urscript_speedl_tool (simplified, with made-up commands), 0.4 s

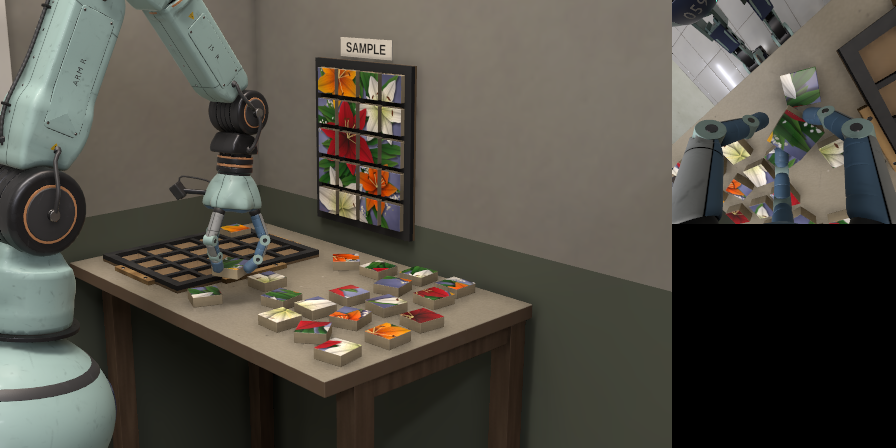R -183 470 1522, -9 99 -14, 43 16 89, 48, tips 0 -28 145, 31 15 146, -31 14 146. Base. Camera 542, 0 26 97, 100 1 0

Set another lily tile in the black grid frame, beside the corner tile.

speedl(in_tool([0.179, 0.246, -0.058, -0.19, -0.19, -1.12]), a=5)
rq_move(195)
set_thumb([0.000, 0.000, 0.000])
set_index([0.000, 0.000, 0.000])
set_middle([0.000, 0.000, 0.000])
set_base([0.000, 0.000, 0.000])
